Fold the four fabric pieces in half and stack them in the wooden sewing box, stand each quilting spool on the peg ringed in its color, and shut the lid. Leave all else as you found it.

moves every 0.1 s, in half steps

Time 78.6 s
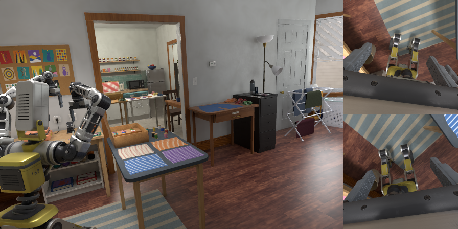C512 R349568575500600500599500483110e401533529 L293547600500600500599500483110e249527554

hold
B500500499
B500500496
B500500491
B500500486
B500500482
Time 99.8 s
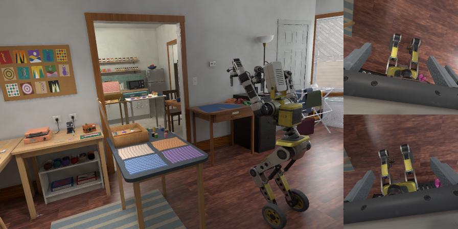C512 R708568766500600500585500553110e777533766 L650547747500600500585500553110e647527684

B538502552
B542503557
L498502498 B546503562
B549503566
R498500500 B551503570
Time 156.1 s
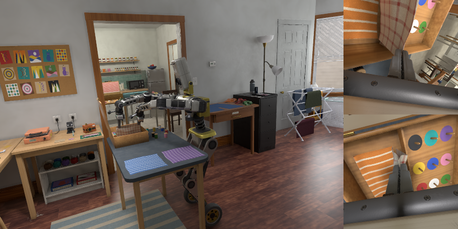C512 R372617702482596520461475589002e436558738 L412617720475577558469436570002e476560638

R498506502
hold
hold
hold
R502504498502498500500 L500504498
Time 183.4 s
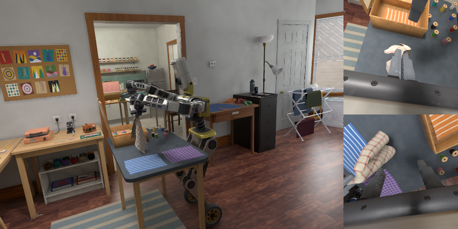C512 R422575653507600499486502599066e450538715 L429579625471570566591500541002e514560580

R499492534500528486500 L524478496488500494500
R501494532498528486500 L524476496488500494500
R503496532498528486500 L524476498488500494500
R505496530500528486500 L524478500486500494500
R505498526500528484500 L524482498486500494500e512474502
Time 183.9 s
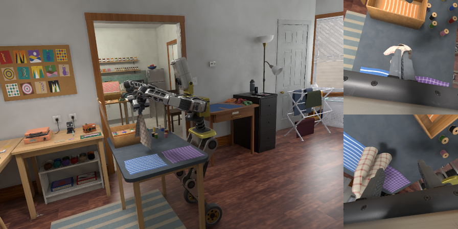C512 R422574661518598495511503599066e446537725 L435573625474578557591500541002e516553580

R508500522500528484500 L524482500488500494500e508474504
R510500520498528486500 L522482502488500494500e506478504
R512498514496528486500 L520484502488502496500
R514500510494528486474 L522486504490502496500
R516504508492526486500 L522488504492500496500
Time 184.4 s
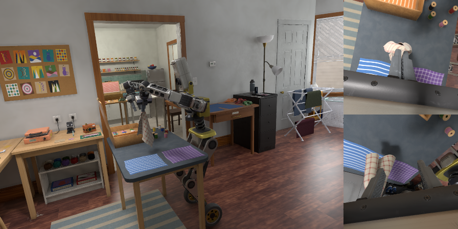C512 R425574666530595486538501592064e442539735 L441568625479585548591500540002e518548581

R516506508488526486500 L520488504492500496500
R518508508486526486500e493504556 L520488504494500496500
R518512508488526488500e495508556 L520488504494500498500
R518516508488526488500e493516556 L522488504494500498500
R518520508486526486500e495518558 L522488504494500496500
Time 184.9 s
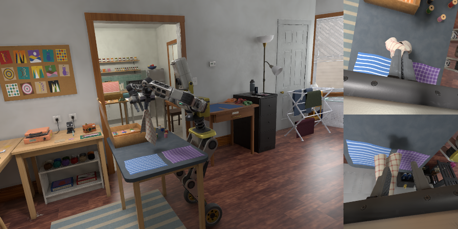C512 R431578668536587466562505578040e440542750 L448565626481589542591500541002e520545581

R516524508486526486500 L520490506494500496500
R518526508488526486500 L520490506492500498500
R518528508488526488500 L520490506492500498500
R520530508486526488500 L520492506494500496500
R520532508486524486500 L518494506494502496500
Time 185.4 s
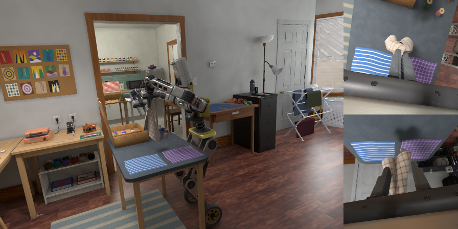C512 R436585671535577446581504559040e440548766 L453562628484592536591500541002e522542581

R520534508488524486500 L518494506494500498500
R518532508488524488500 L518494506494500498500
R518528508490520490500 L516496506496500498500e508488502
R514522506492516492500 L512498506496500498500
R510518504494512494500 L508500502
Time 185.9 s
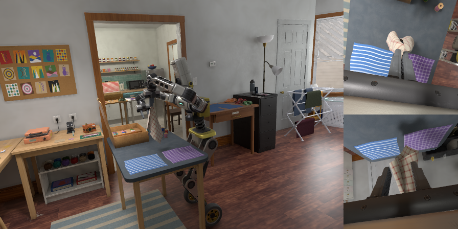C512 R441593672531568433591501542040e443554778 L457561630486594532591500541002e523539582

L504500500
R500504502
R500500500500500500500 L500500500
hold
hold
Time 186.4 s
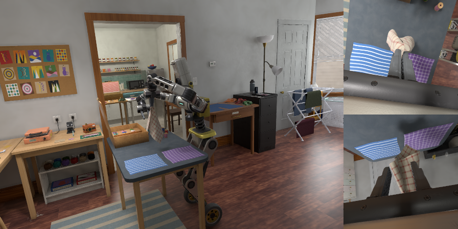C512 R441594673530567432591500541040e443555780 L458561630486594532591500541002e523539582

hold
hold
hold
hold
hold
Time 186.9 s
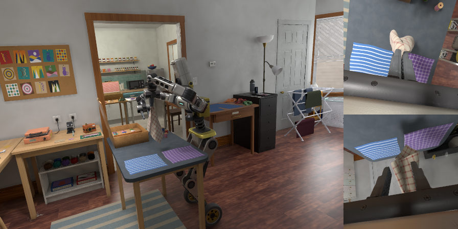C512 R441594673530567432591500541040e443555780 L458561630486594532591500541002e523540582

hold
hold
hold
hold
hold
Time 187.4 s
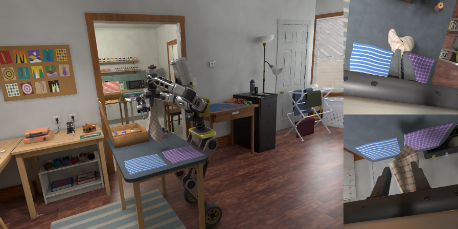C512 R441594673530567432591500541040e443555780 L458561630486594532591500541002e523540582

hold
hold
hold
hold
hold
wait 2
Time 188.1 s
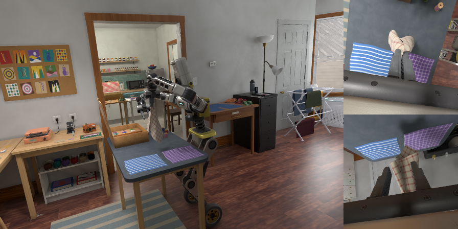C512 R441594673530567432591500541040e443555780 L458561630486594532591500541002e523540582

R498500506 L496500502498506502500
R498500512502500502500 L492500504496512504500
R498500520504500502500 L488500506494518506500
R498500526504500502500 L486500506492522508500
R497500528506500502500 L484500508490526512500
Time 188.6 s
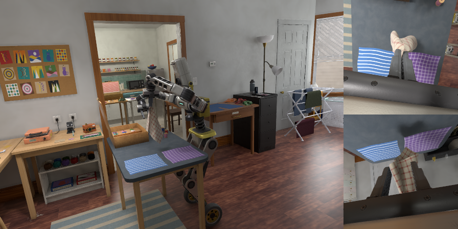C512 R440594677529569434591500541040e445555783 L455561631486595529596506529002e520539583

R497500530506500502500 L482500512488530514500
R497500532506500502500 L480500512490532512500
R495498532506500502500e514492518 L480500510490530512500
R495500530506500502500 L480500510490530512500
R497500530508500502500 L480500512488530514500e486492512
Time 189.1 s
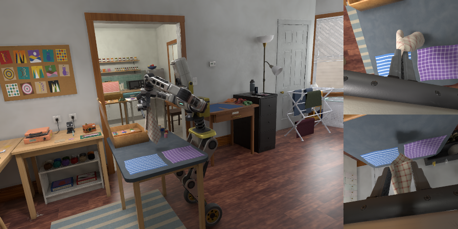C512 R439594685528573437591500540040e448554788 L450561634482595524598519499002e515539586

R495500530508500502500 L480500512488530514500e488492512
R495500528506500504500 L480500514490532512500e486496512
R497500528506500502500 L480500514490530512500
R497500528506500502500 L478500514490530514500
R496500526506500502500 L480500514490530512500
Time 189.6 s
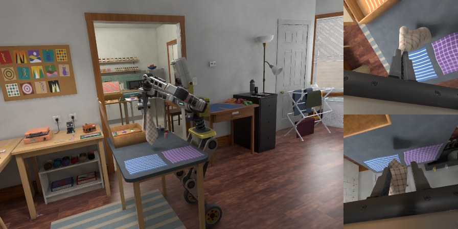C512 R438594693525577442592500540040e452554792 L444561637477595520590528468002e511538589

R494500526506500502500 L480500512490530512500
R494500526506500504500 L478500514490532512500
R494500524506500504500 L478500514490532512500
R496500524506500502500 L478502516488530512500
R494500524506500500500 L478502516488530512500
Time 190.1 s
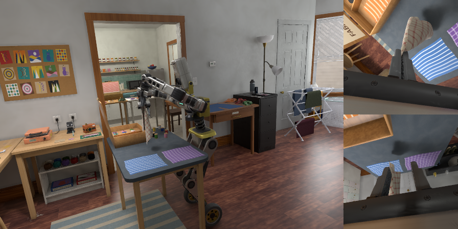C512 R437594700523581446592501540040e454555795 L438561641473595518575532442002e506539593

R494500524 L476500518488530512500
R494502524504500502500 L474500517488530510500e484494520
R494502526 L474502519488532508500e480494524
R494502526 L472502523488532510500e478498524
R492504526502500500500 L470504523488530510500e478500524
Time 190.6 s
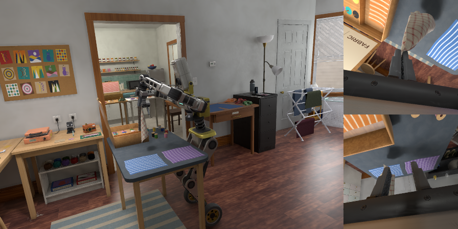C512 R435594707522583449591500540040e457556799 L430562646468594515548529417002e501538598

R492504526504500502500 L470504523486530510500e478500526
R494504526 L470504525486530510500e477500528
R494504524502500500500 L470502525488532510500e477500528
R492504524504500500500 L470504523488532508500
R492504522 L472506521488530508500
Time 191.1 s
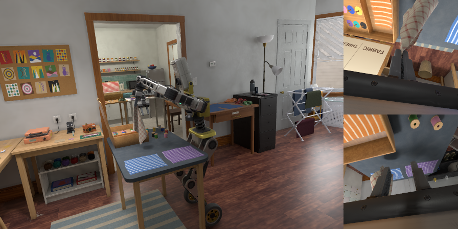C512 R433595714522584451592500540040e459558802 L423563653465593513522522405002e495538606

R494504520502500502500 L474506521488530510500
R496504518502500502500 L476506522488530510500
R496502516 L480508518488532510500
R494502514502500500500 L482508516486532510500
R496502510504500500500 L486508512486530510500
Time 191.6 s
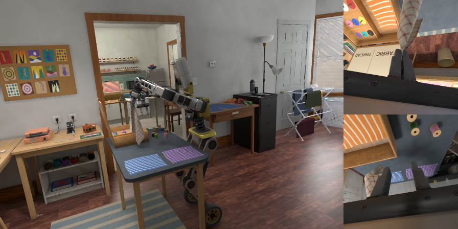C512 R431596719521585453591500540040e461559803 L415565658461591513488508401002e491540611

R498502508 L492510508488530508500
R500502504502500502500 L498514502492524506500
L504522500494516502500e504506488
L514542496e506512478
L522562492500502496500e509526466
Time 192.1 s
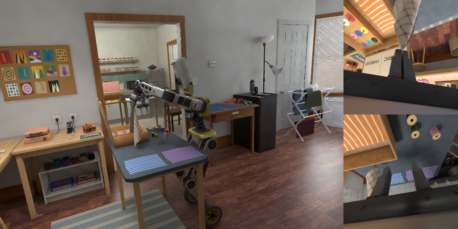C512 R431596720520586454591500540040e461559804 L415569659459590513469500405002e491543608

L528574489e511534460
L532574487502500496500e515534458
R500500498 L536568487502498496500e517530462
R500500496 L538562487502496496500e519528464
R500498494 L540558487502494496500e521524466
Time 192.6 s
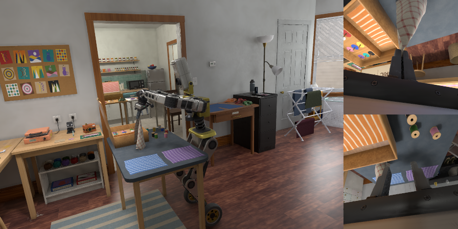C512 R431596720520586454591500540040e461559803 L425591656462592514471503404002e495552597

R502498490 L542554483502492496500e523518468
R502500486 L546552481502492494500
R502502484 L546552483502492496500
R502500484 L544550483502492496500
R504500482 L542546483504488494500
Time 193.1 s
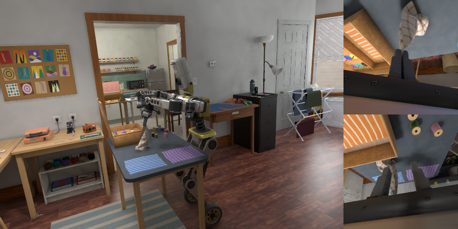C512 R431596716520586454591500540040e459558802 L437605651465593513479505402002e502558588

R504500482502500500500 L540544485508480494500
R504500480e490484486 L538542487510472494500
R504500478 L538540487510468492500
R504500476502500502500 L536540487510468492500
R504500474 L534538487510468494500
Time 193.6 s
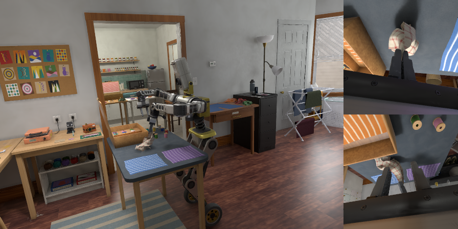C512 R433596711520587455591500540040e456555798 L447616648467593513502514401002e509564582

R506500474502500500500 L534536487510466494500
R506500474502500500500 L534534489510466492500
R507500472 L532532489510468492500
R507500472502500502500 L530530489510468494500
R506500474 L530526489510468494500e524512484
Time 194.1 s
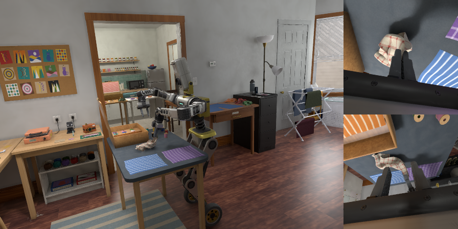C512 R434596703519588457591500540040e452552792 L457626644469594512537523410002e515569578

R506498474 L530524489510468494500e522510488
R504500476502500500500 L528524489510466494500e522510488
R504500474 L528524489510466494500
R505498472502500502500 L526522491510468494500
R506500474502500502500 L526522491510468494500
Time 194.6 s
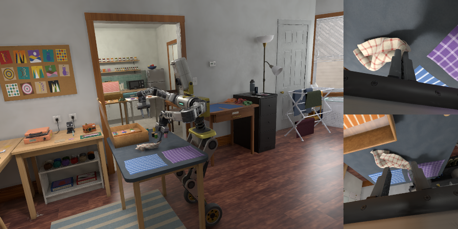C512 R436596696519589458591500541040e449550786 L464632641470595511562528427002e522573575

R504500474 L524520490508468494500
R505500472502500500500 L524518490508466494500
R505500472504500502500 L524518490510466494500
R506500474 L522516490510470496500
R506500478e494486480 L518510492508474496500
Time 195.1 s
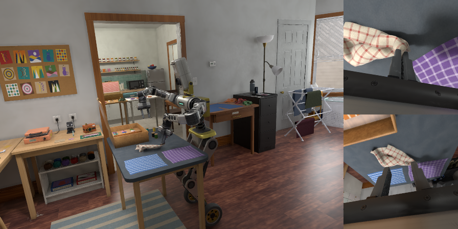C512 R438596688517590461591500541040e446547779 L472638638471595511584531455002e528576573

R502500484 L512506496506480496500
R502500488 L508506496504486498500
L506504498502492498500
R500500498 L502500500
R500500500502500500500
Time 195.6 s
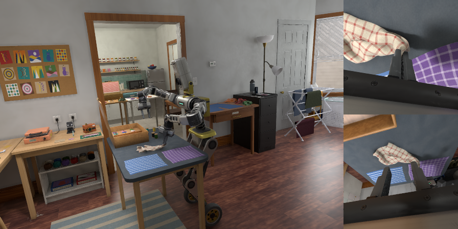C512 R438596685517590461591500541040e445545777 L474639638472595511589530466002e530577573

hold
R500500500500500500500
L498498500
R498500500498498500500 L492492502498506500500
R496500498498496500500 L486482506496510500500
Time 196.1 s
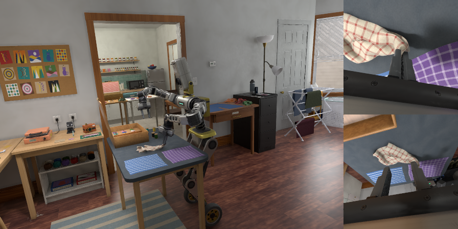C512 R438596685517590461591500541040e445545777 L473638638472595511588530464002e529577573

R492500498496494498500 L480470510494516500500
R492500498494492496500 L472460511494522498500
R492500498494492496500 L468454513492526498500
R492500496494490498500 L468450513490528498500
R490500496494490498500 L470448513490528498500
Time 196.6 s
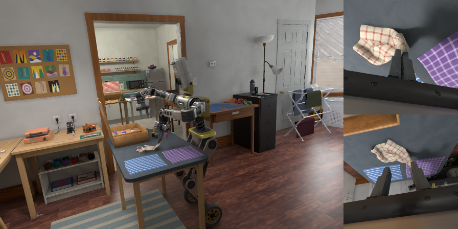C512 R436596684523588458588500548040e444548777 L466627641476597509579525444002e520571576

R490498496494490496500 L472450511492530498500
R492500496494490496500 L476450510492530498500e474466515
R492500496494490498500 L482452506492530498500e478462518
R492500496492490496500 L488452504492530498500e484470514
R492500496492490494500 L492452502492530498500
